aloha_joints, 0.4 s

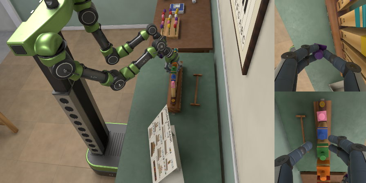R joints -43 34 76 -27 -75 -141, 592 176 333, 6 1 -100, -100 -4 -6, 34, tips 0 -26 145, 12 25 147, -12 25 147. L joints 27 4 112 24 -89 137, 485 386 282, -5 6 -100, 93 -35 -7, 7, tips 0 13 144, 12 -11 146, -12 -12 145. Torso joints 782. Base. Camera 695 -962 1481, -21 62 -76, 98 16 -14
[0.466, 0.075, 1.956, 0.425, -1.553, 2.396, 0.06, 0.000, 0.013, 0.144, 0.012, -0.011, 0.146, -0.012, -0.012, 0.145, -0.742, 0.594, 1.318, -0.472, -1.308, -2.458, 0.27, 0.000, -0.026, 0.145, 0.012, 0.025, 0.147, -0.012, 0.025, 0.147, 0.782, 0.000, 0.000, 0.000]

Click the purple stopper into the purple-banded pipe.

[0.567, 0.316, 1.745, 0.372, -1.495, 2.524, 0.00, 0.000, 0.006, 0.141, 0.012, -0.005, 0.143, -0.012, -0.006, 0.143, -0.742, 0.593, 1.319, -0.472, -1.309, -2.458, 0.27, 0.000, -0.026, 0.145, 0.012, 0.025, 0.147, -0.012, 0.025, 0.147, 0.782, 0.000, 0.000, 0.000]
